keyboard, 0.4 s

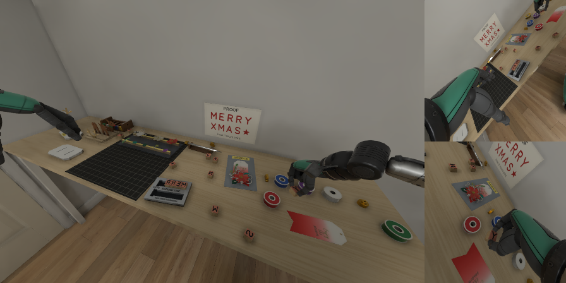R 282 379 312, 2 100 -4, -20 4 98, 11, tips 15 29 124, 16 65 125, 7 45 63, -10 41 56, -22 41 51. L -364 175 250, 0 100 0, -63 0 -77, 96, tips 15 12 123, 21 -106 124, 4 -106 125, -13 -107 122, -28 -104 102. Base. Head -5 26. Camera 475, 1 54 84, 100 -1 0

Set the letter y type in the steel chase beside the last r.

R> a109 r3 w19 k1 e6 x11 ring 0 2 0 little 0 1 -1
